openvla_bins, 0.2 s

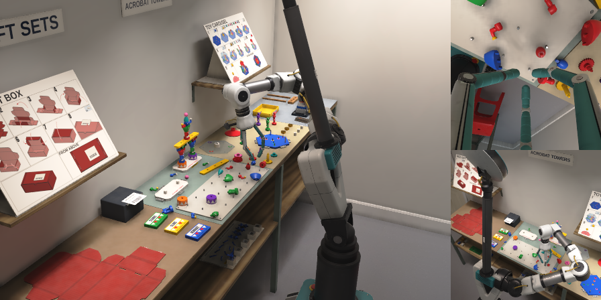R 125 27 2233, 24 88 41, 39 -48 79, 25, tips 0 -19 200, 16 9 200, -16 9 200. Camera 1002, 0 -91 -40

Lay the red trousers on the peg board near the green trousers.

129 128 133 128 127 120 36 128 128 128 128 128 128 128 128 128
